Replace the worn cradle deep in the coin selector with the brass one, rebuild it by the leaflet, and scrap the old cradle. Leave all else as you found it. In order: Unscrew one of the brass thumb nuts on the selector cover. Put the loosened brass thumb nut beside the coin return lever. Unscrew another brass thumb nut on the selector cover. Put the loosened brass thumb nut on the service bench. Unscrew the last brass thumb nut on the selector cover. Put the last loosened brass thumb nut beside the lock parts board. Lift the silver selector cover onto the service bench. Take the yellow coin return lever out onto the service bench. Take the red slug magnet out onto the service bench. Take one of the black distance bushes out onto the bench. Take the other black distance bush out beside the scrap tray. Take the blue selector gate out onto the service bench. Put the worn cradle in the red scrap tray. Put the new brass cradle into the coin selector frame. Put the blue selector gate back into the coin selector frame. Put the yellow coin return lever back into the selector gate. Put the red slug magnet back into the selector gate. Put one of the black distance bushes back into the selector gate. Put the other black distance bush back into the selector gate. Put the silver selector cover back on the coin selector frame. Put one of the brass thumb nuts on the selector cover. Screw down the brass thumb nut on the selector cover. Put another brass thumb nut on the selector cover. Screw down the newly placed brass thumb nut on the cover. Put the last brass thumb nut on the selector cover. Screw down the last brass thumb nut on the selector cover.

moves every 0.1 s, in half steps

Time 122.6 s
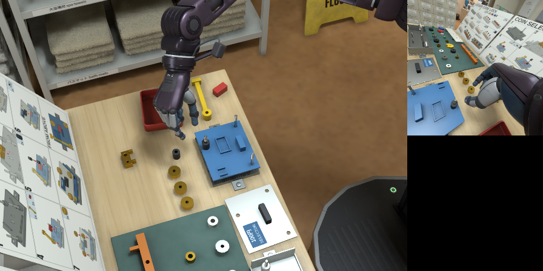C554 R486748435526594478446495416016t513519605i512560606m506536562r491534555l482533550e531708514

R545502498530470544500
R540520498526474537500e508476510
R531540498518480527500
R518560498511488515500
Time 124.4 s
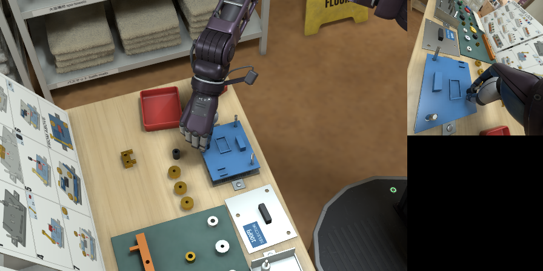C554 R493762436500600500465500406005t513526605i514551607m506537562r491534555l482533550e531708515

Rt500507497i501491496m500500499l500500499
R501500499t501514495i502485494m500500497r500500498l500500498
R501496499t501519493i503482492
R501482499t501518494m500500497r500500498l501500498
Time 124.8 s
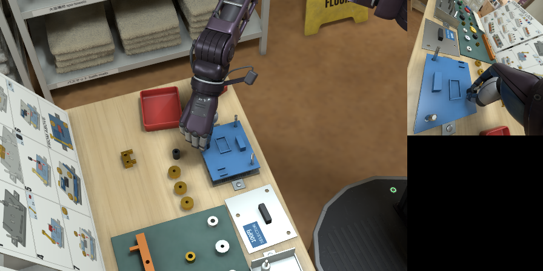C554 R493762436500600500465500406003t513527604i513549605m506537560r491534553l482533548e531708515

R503466500m500500497r500500498l501500498
R503452500t502517494r500500498
R504442498m500500497r500500498l500500498e504472501
R503436500e504468498
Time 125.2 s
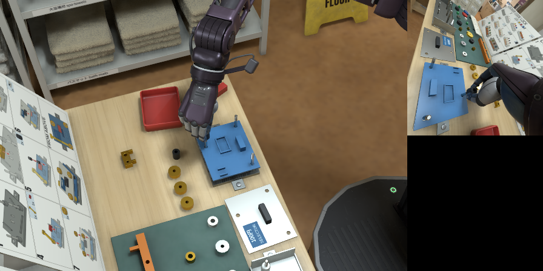C554 R493752436500600500465499406003t513527604i513549605m506537556r492534551l482533546e532705516

R494440500500504500500m500500498r500500498l500500498
R474458508500518500500m500500498r500500498
R450476517501532499500
R428498526501546499500m500501498r500501498l500501498
